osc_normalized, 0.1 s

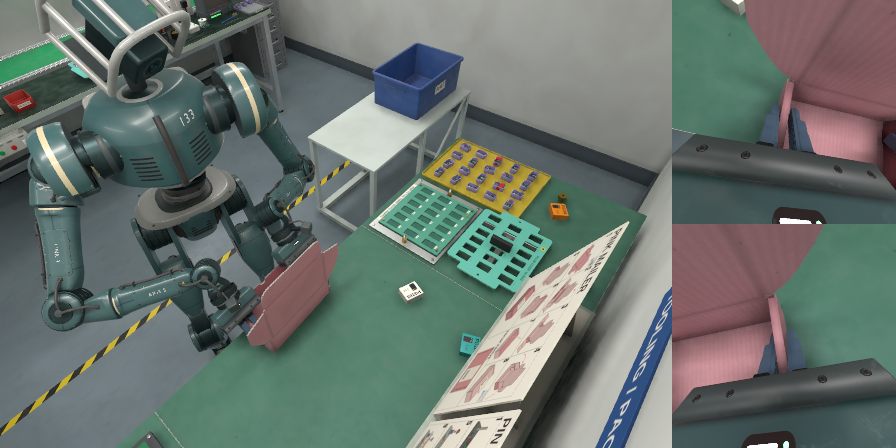R 465 -12 827, 63 21 -75, 31 -95 0, 9. L 399 185 852, 63 20 -75, 31 -95 1, 14. Base. Camera 991 -72 1755, -58 33 -74, 55 84 -6

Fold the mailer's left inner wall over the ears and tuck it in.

[0.000, 0.000, 0.000, 0.000, 0.000, 0.000, 0.87, 0.001, 0.000, 0.004, 0.000, 0.000, 0.000, 0.83, 0.000, 0.000, 0.000]
